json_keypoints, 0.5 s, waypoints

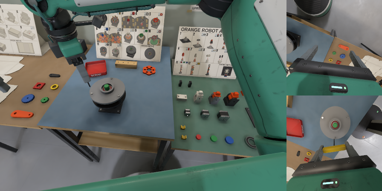R 488 149 215, 2 -1 -100, -91 -42 -2, 71. L 421 401 236, 0 0 -100, 0 100 0, 110. Base. Camera 130 -7 491, 63 -9 -77, -14 -99 0
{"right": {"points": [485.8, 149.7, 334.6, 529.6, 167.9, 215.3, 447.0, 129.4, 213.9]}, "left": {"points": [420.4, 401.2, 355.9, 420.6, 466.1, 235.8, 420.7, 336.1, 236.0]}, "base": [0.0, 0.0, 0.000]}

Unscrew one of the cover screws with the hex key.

{"right": {"points": [484.5, 150.0, 325.8, 523.2, 165.7, 206.2, 448.7, 133.7, 205.4]}, "left": {"points": [420.4, 400.3, 355.7, 420.6, 465.2, 235.7, 420.7, 335.2, 235.7]}, "base": [0.0, 0.1, 0.001]}
